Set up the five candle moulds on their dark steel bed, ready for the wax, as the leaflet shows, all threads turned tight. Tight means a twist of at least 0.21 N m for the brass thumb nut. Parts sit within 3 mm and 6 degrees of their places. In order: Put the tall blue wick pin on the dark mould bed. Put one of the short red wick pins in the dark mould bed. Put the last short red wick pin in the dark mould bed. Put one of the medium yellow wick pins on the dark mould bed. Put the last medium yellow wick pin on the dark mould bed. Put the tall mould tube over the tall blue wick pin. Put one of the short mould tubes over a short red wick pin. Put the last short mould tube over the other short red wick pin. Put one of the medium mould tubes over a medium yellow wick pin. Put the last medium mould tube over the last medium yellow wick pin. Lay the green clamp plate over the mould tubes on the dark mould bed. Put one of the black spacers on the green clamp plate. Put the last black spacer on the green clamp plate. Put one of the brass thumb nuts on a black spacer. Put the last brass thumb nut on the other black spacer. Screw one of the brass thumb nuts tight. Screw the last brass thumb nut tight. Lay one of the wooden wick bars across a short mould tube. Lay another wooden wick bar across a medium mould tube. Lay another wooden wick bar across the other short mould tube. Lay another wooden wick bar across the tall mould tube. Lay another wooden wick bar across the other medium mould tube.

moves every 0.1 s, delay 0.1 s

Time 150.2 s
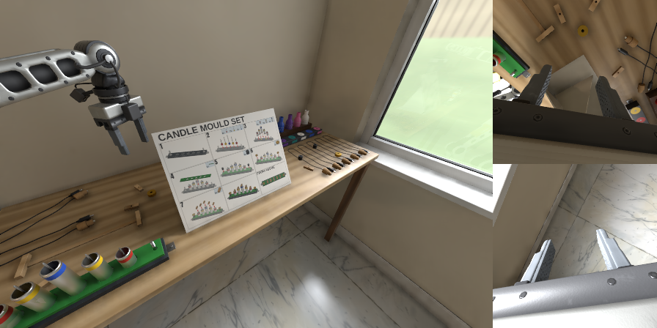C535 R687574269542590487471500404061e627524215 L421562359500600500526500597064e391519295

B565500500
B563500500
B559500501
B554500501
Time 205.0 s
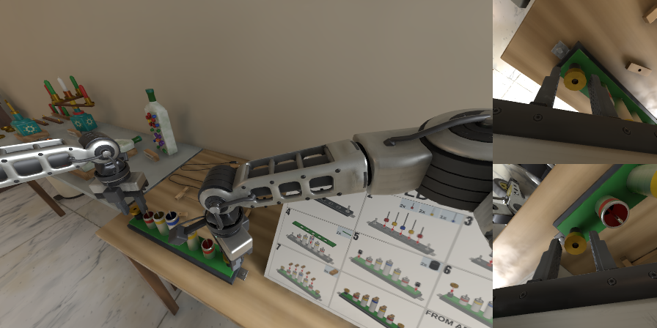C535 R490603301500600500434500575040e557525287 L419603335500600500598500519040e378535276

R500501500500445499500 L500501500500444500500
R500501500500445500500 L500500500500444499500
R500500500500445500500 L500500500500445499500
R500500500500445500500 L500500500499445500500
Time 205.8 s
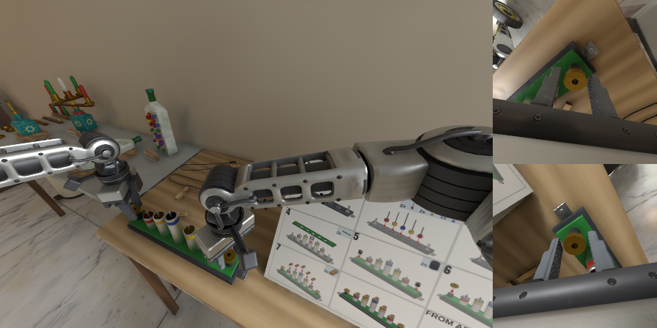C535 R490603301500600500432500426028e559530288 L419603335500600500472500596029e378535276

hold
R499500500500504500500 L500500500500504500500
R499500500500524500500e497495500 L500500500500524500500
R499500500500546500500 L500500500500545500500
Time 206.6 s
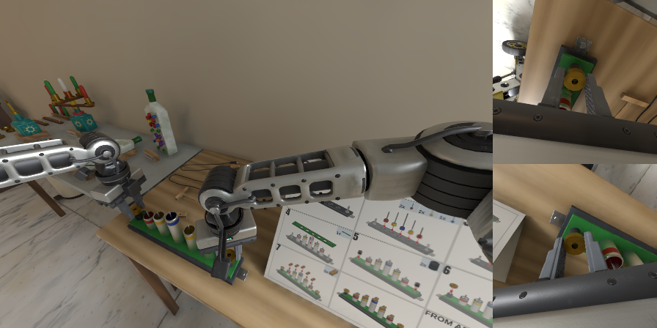C535 R490603301500600500401500485027e558528288 L419603335500600500538500592029e378535276

R500500500500556500500 L500500500500555500500
R500500500500556500500 L500500500501556500500
R500500500500556500500e498492499 L500500500501556500500
R500500500500556500500 L500500500500555500500
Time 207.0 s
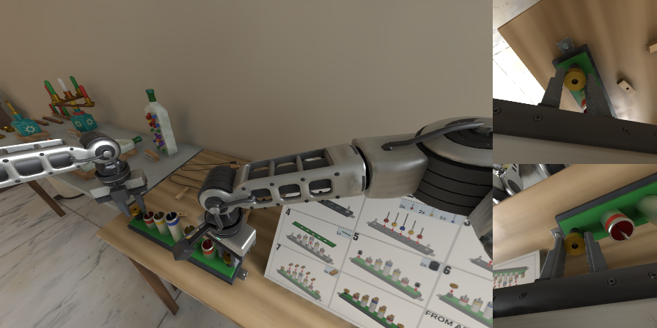C535 R490603301500600500425500566027e558527287 L419603335500600500594500533029e378535276

R500500500500557500500 L500500500500555500500
R500500500500557500500 L500500500500556500500
R500500499500556500500 L500500500500556500500
R501500499500556500500 L500500500501555500500
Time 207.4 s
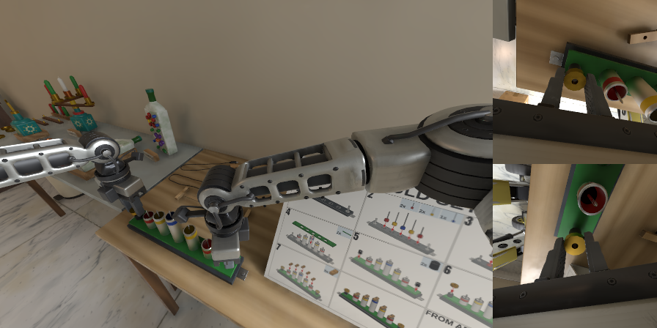C535 R490603301500600500501500600027e556524287 L419603335500600500587500451029e378535276

R501500499500556500500 L500500500501555500500
R500500499500556500500 L500500500500556501500
R500500499500556500500 L500500500500556501500
R500500499500556500500e495489498 L500500500500555500500
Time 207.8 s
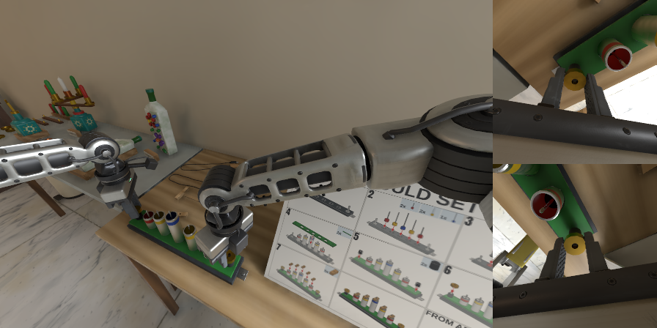C535 R490603301500600500576500565027e556521287 L419603335500600500521500402029e378535276

R500500499500556500500 L500500500500555500500
R500500499500556500500 L500500500501556500500
R500500498500556500500 L500500500500556500500
R500500498500556500500 L500500500500555500500
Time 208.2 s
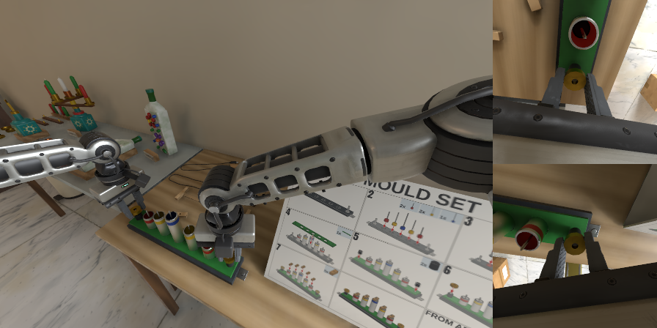C535 R490603301500600500599500486027e554517286 L419603335500600500441500419029e378535276

R500500499500557500500 L500500500500555500500
R499500499500557500500 L500500500500556500500
R499500499500556500500 L500500500500556500500
R499500499500552500500 L500500500500552500500
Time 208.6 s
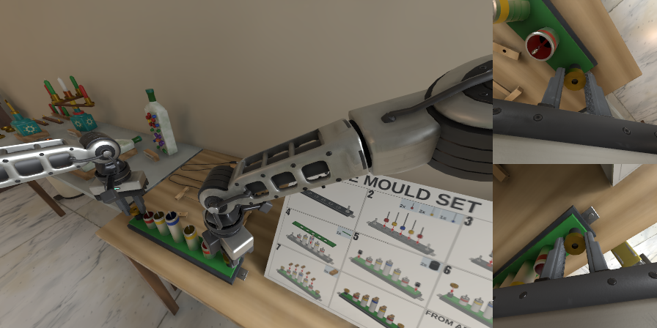C535 R490603301500600500553500415027e551513285 L419603335500600500400500491029e378535276

R499500499500532500500 L500500500500532500500
R499500499500511500500 L500500500500511500500
hold
hold
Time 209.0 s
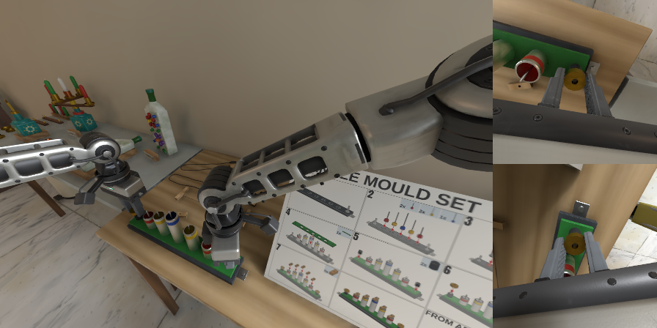C535 R490603301500600500506500400027e549510284 L419603335500600500408500539029e378535276

R499500499500500500513 L500500500500500500511
hold
hold
hold
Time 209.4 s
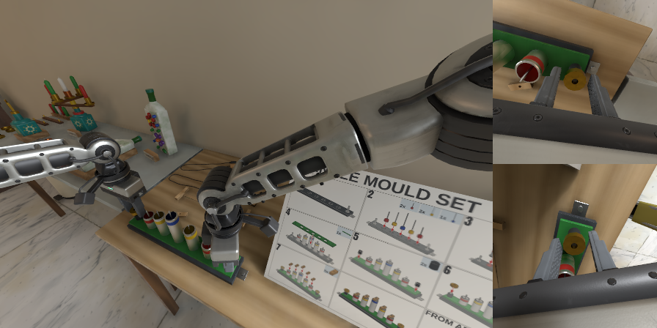C535 R490603301500600500505500400040e549510284 L419603335500600500408500540040e378535276

R500500501500495500500 L500500500500496500500
R500500501500476500500 L500500500500476500500
R500500500500456500500 L500500500500455500500
R500500500500446500500 L500500500500447500500
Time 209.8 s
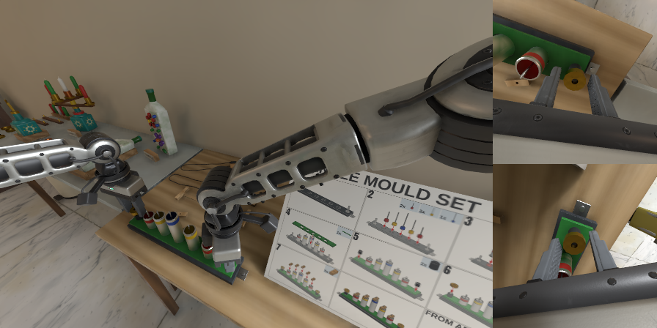C535 R490603301500600500514500401040e549511284 L419603335500600500405500533040e378535276

R500500500500445500500 L500500500500445500500
R500500500500445500500 L500500500500444500500
R500500500500444500500 L500500500500444500500
R500500500500444500500 L500500500500445500500
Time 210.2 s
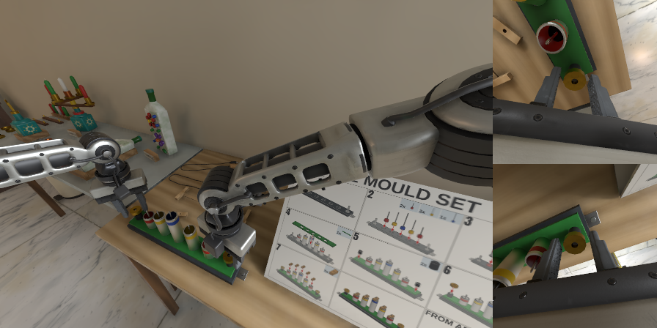C535 R490603301500600500586500450040e553516286 L419603335500600500416500445040e378535276

R501500500500445500500 L500500500500445500500
R500500500500445500500 L500500500500445500500
R500500500500445500500 L500500500500445500500
R500500500500445500500 L500500500500444500500
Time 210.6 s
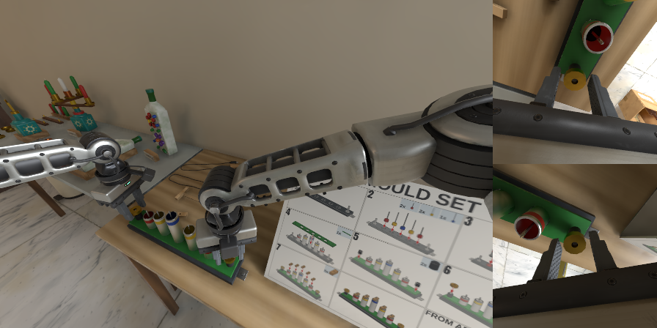C535 R490603301500600500595500531040e555520287 L419603335500600499485499401040e378535276

R500500500500444500500 L500500500500444500500
R500500500500444500500 L500500500500445500500
R500500500500445500500 L500500500501445500500
R500500500500445500500 L500500500501444500500
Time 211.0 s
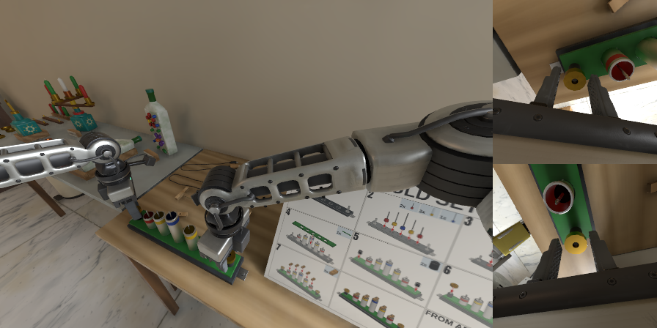C535 R490603301500600500539500592040e557524287 L419603335500600499564500423040e378536276

R500500500500445500500 L500500500500444499500
R500500500500445500500e501501500 L500500500500445499500
R500500500500444500500 L500500500500445500500
R500500500500444500500 L500500500500445500500
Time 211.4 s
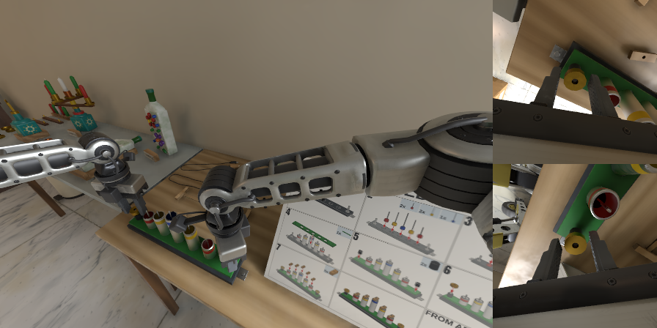C535 R490603301500600500458500591040e557525287 L419603335500600500600500498040e378535276

R500500500500445500500 L501500500499445500500
R500501500500445500500 L500500500499444500500
R500500500500444500500 L500501500500444500500
R500500500500445500500 L500500500500445500500
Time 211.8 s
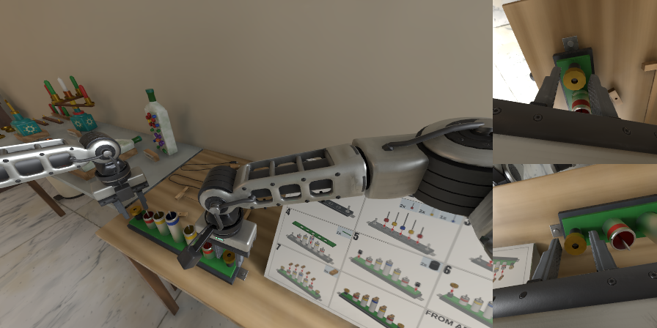C535 R490603301500600500404500528040e558528287 L419603335500600500568500573040e378536276

R500500500500445500500 L500500500500445500500
R500500500500444500500 L500500500500444500500
R500500500500448500460 L500500500500448500460
R500500500500468500500 L500500500500468500500
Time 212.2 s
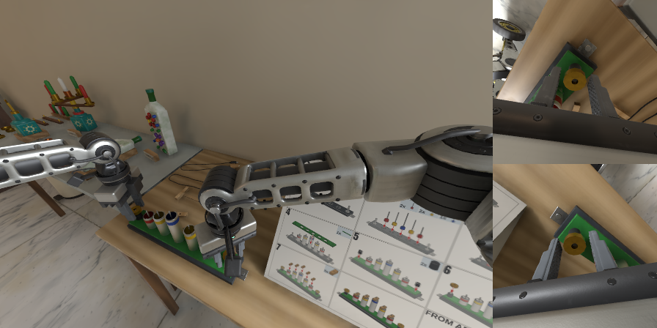C535 R490603301500600500415500447040e559529288 L419603335500600500490500600040e378535276

R499500500
hold
R499500500500504500500 L500500500500504500500
R499500500500523500500 L500500500500523500500
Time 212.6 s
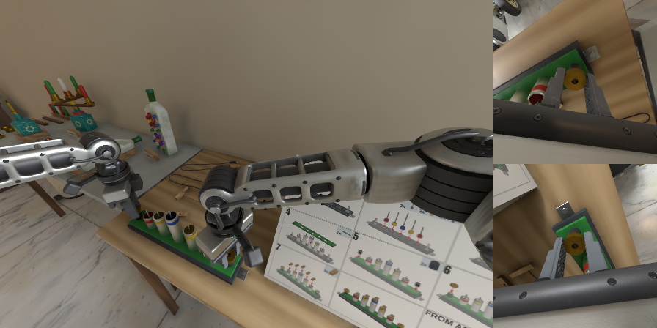C535 R490603301500600500434500425027e559530288 L419603335500600500463500593028e378536276

R499500500500544500500e497495500 L500500500500544500500
R499500500500554500500 L500500500500554500500
R499500500500556500500 L500500500500556500500
R500500500500556500500 L500500500500555500500
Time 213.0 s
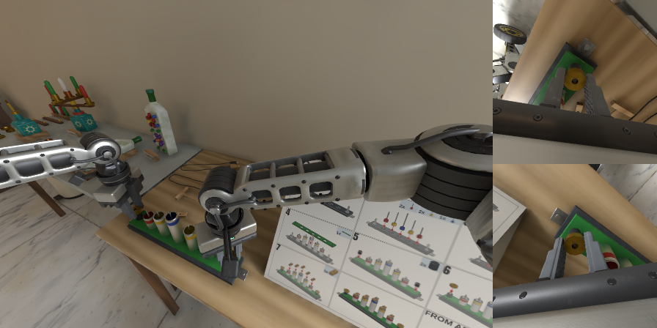C535 R490604301500600500404500471027e558529288 L419604335500600500518500598027e378536276

R500500500500556500500 L500500500500555500500
R500500500500556500500 L500500500500556500500
R500500500500555500500 L500500500500556500500
R500500500500555500500e498492499 L500500500500555500500
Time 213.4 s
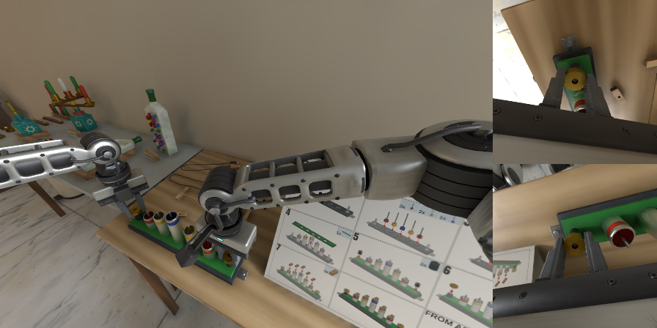C535 R490604301500600500415500553027e558528287 L419604335500600500585500552027e378536276

R500500500500555500500 L500500500501555500500
R500500500500555500500 L500500500501556500500
R501500500500556500500 L500500500500556500500
R501500499500556500500 L500500500500555500500
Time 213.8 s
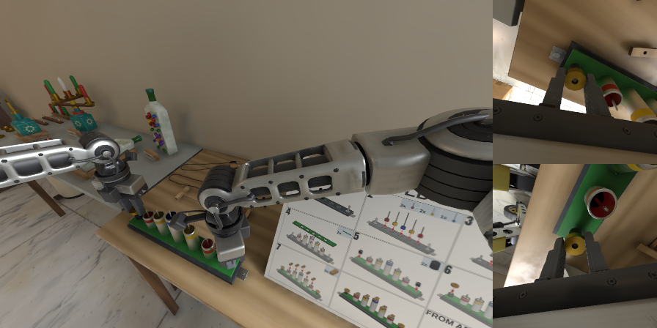C535 R490603301500600500482500598027e557525287 L419603334500600500596500471027e378535276

R501500499500555500500 L500500500500555500500
R501500499500555500500 L500500500500556500500
R501500499500556500500 L500500500501556500500
R500500499500556500500 L500500500501555500500
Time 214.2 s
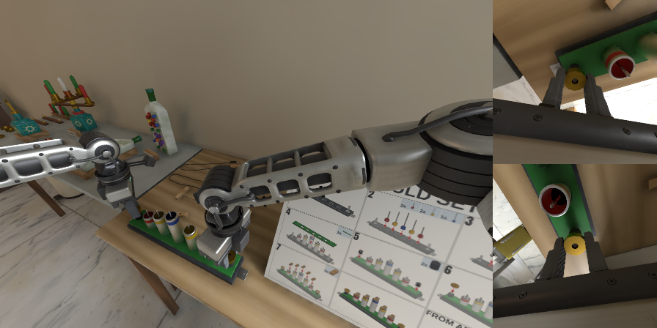C535 R490603301500600500562500578027e556522287 L419603334500600499541499409027e378535276

R500500499500555500500e497489498 L500500500501555500500
R500500499500555500500 L501500500501556500500
R500500498500555500500 L501500500501556500500
R500500498500555500500 L501500500501555500500
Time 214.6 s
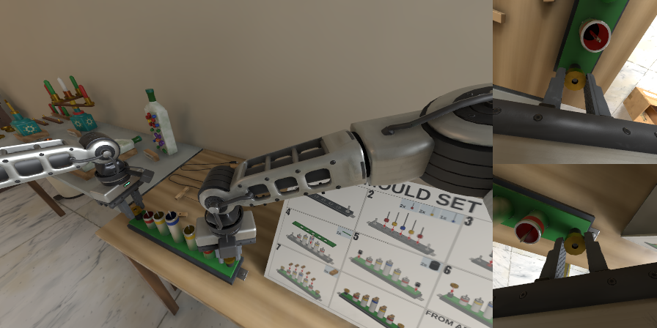C535 R490604301500600500600500505027e554519286 L419604335500600499460500409027e378536276

R500500498500555500500 L500500500501555500500
R499500498500555500500 L500500500500556500500
R499500499500556500500 L500500500500556500500
R499500499500555500500 L500500500500555500500
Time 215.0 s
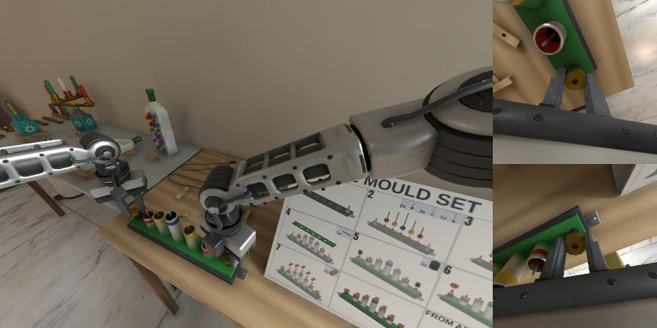C535 R490604301500600500570500429027e552515285 L419604335500600500405500470027e378536276

R499500499500551500500 L500500500500551500500
R499500499500532500500 L500500500500532500500
R499500499500511500500 L500500500500512500500
hold
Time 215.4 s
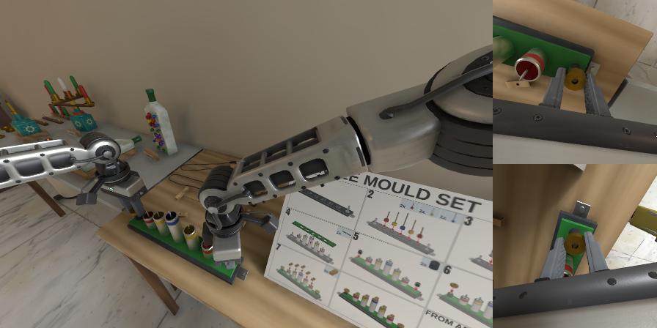C535 R490604301500600500509500400027e550512284 L419604335500600500407500537027e378536276

hold
R499500499500500500513 L500500500500499500513
hold
hold
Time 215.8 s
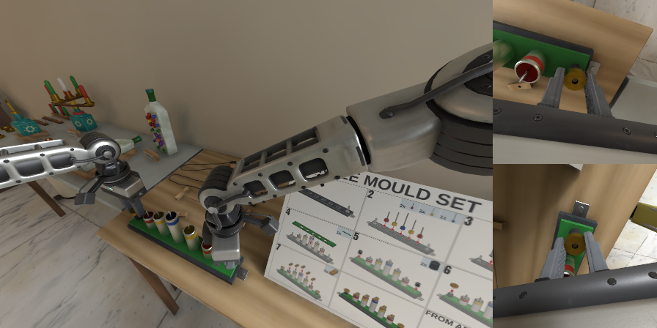C535 R490604301500600500507500400029e550511284 L419604335500600500408500539040e378536276

hold
R500500501500495500500 L500500500500496500500
R500500500500476500500 L500500500500477500500
R500500500500456500500 L500500500500456500500
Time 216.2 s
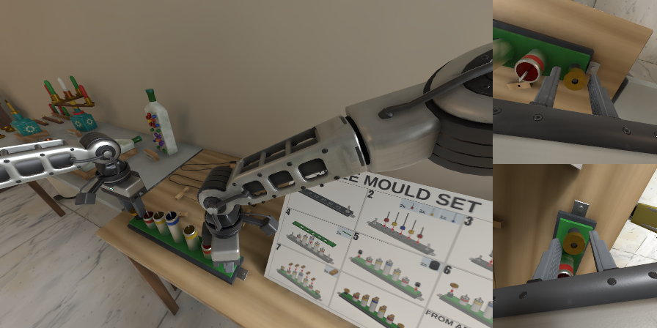C535 R490604301500600500510500400040e550512284 L419604335500600500407500536040e378536276

R500500500500446500500 L500500500500447500500
R500500500500445500500 L500500500500445500500
R500501500500445500500 L500500500500444500500
R500500500500444500500 L500500500500444500500
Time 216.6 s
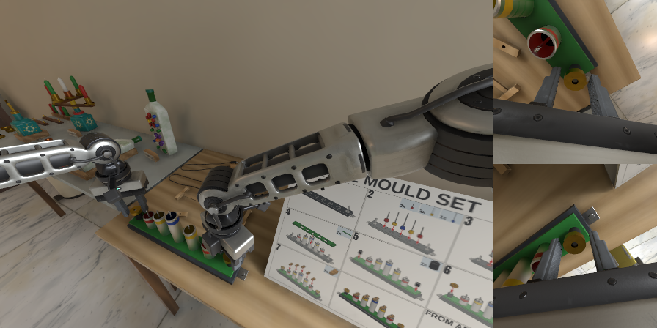C535 R490604301500600500575500433040e552516286 L419604335500600500407500464040e378536276

R501500500500445500500 L500500500500445500500
R500500500500445500500 L500500500500445500500
R500500500500444500500 L500500500500445500500
R500500500500444500500 L500500500500444500500
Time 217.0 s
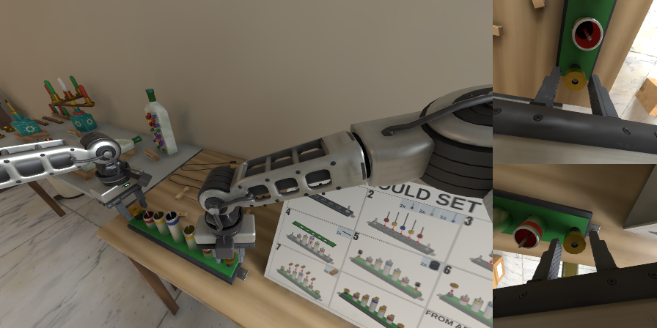C535 R490604301500600500599500512040e555520287 L419604335500600500465500406040e378536276

R500500500500445500500 L500500500500444500500
R500500500500445500500 L500500500500445499500
R500500500500445500500 L500500500500445499500
R500500500500445500500 L500500500500444500500
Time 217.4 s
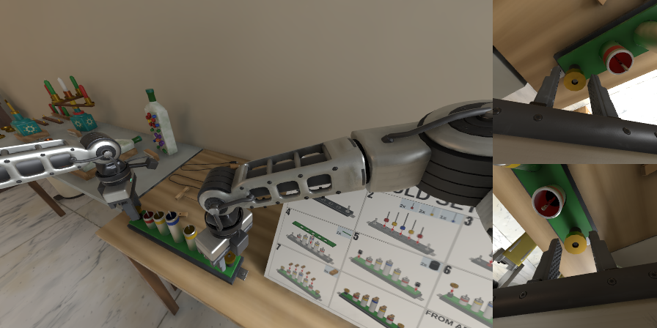C535 R490604301500600500565500576040e556523287 L419604335500600500538500407040e378536276

R500500500500445500500 L500500500500444500500
R500500500500444500500 L500500500500445500500
R500500500500444500500 L500500500500445500500
R500500500500445500500e501501500 L500500500500445500500
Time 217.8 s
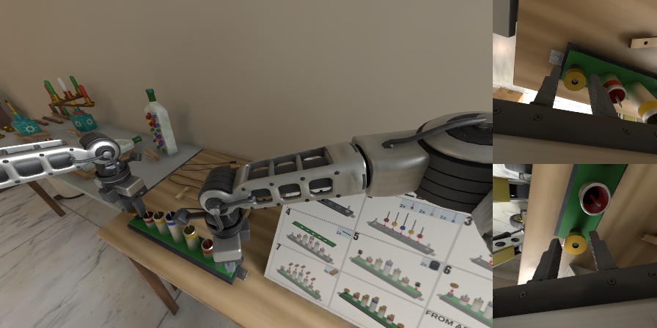C535 R490604301500600500476500597040e557526287 L419604335500600500597500477040e378536276

R500500500500445500500 L500500500500445500500
R500500500500444500500 L500500499500444500500
R500501500500444499500 L500500499500444500500
R500500500500445499500 L500500500500445500500
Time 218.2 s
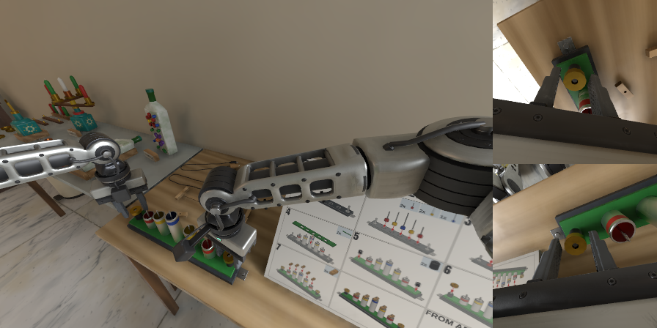C535 R490603301500600500411500546040e558527287 L419604335500600500582500558040e378535276

R499500500500445500500 L500500500500445499500
R500500500500445500500 L500500500500445499500
R500500500500445500500 L500500500499444500500
R500500500500448500460 L500500500499448500460
